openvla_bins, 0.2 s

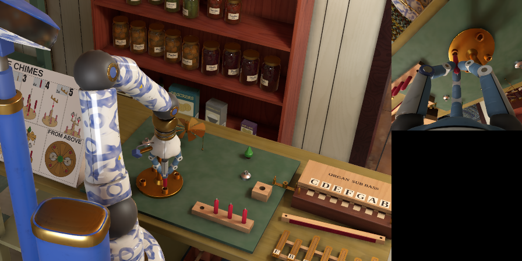R -90 120 1783, -4 74 67, 0 -67 74, 6, tips 0 -11 145, 10 6 145, -10 5 145. Base. Camera 1246, 4 -81 -59

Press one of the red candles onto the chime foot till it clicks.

128 131 130 126 128 128 8 128 128 128 128 128 128 128 128 128 128 128 128
